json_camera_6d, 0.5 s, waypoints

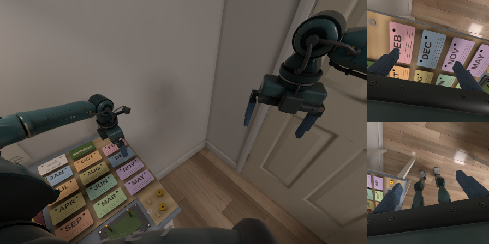R 219 10 419, 0 73 68, 94 24 -25, 110. L -269 96 703, 1 73 69, 65 51 -56, 110. Base. Head 20 43. Camera 629, 0 -73 -68
{"right": {"position": [0.219, 0.010, 0.419], "rotation": [0.345, -0.640, 0.686, 0.939, 0.235, -0.253], "gripper": 0.110}, "left": {"position": [-0.269, 0.096, 0.703], "rotation": [0.758, -0.453, 0.470, 0.653, 0.515, -0.556], "gripper": 0.110}, "base": [0.000, 0.000, 0.000], "head": [0.352, 0.751]}

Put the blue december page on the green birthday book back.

{"right": {"position": [0.219, 0.010, 0.419], "rotation": [0.345, -0.640, 0.686, 0.938, 0.235, -0.253], "gripper": 0.110}, "left": {"position": [-0.269, 0.106, 0.707], "rotation": [0.757, -0.454, 0.470, 0.653, 0.516, -0.554], "gripper": 0.071}, "base": [0.000, 0.000, 0.000], "head": [0.349, 0.750]}
